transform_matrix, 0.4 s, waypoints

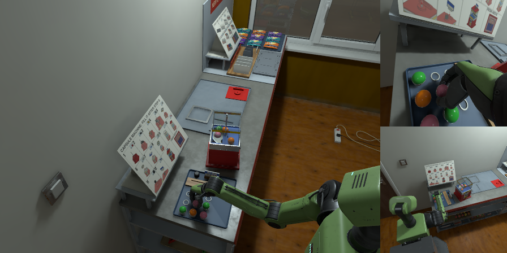R 578 -268 28, 1 21 -98, 75 -65 -14, 30, tips 15 24 124, 24 68 125, 6 68 125, -10 41 59. Base. Camera 335 426 1210, 26 -69 -67, -94 -34 -2
matrix: 0.666 0.746 0.007 0.578 0.728 -0.651 0.215 -0.268 0.165 -0.138 -0.977 0.028; gripper: 0.030; thumb: 0.015 0.024 0.124; index: 0.024 0.068 0.125; middle: 0.006 0.068 0.125; ring: -0.010 0.041 0.059
base: 0.000 0.000 0.000

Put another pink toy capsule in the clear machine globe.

matrix: 0.666 0.746 0.007 0.575 0.727 -0.652 0.214 -0.293 0.164 -0.137 -0.977 0.057; gripper: 0.015; thumb: 0.016 0.034 0.122; index: 0.023 0.063 0.124; middle: 0.006 0.064 0.123; ring: -0.010 0.043 0.056
base: 0.000 0.000 -0.001
